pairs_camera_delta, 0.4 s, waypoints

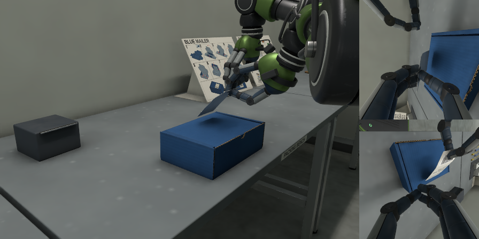R 150 -101 839, -42 90 -11, -62 -37 -69, 0, tips 0 -4 145, 12 6 146, -12 4 147. L 130 -72 722, -68 25 69, 34 94 -1, 0, tips 0 5 144, 12 -6 146, -12 -6 146. Base. Camera 317, 1 -95 -30

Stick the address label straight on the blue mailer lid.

R: position x=-20 y=+20 z=-15 rotation rx=+0.1 ry=+0.2 rz=+0.0 grip=+1 thumb thumb_x=+0 thumb_y=+2 thumb_z=-1 index index_x=+0 index_y=-1 index_z=+0 middle middle_x=+0 middle_y=-2 middle_z=+0 | L: position x=+0 y=+24 z=+8 rotation rx=+0.0 ry=+0.1 rz=+0.3 thumb thumb_x=+0 thumb_y=-22 thumb_z=-12 index index_x=+0 index_y=+24 index_z=-14 middle middle_x=+0 middle_y=+23 middle_z=-14 | base forward=+0 left=+0 turn_left=+0.0
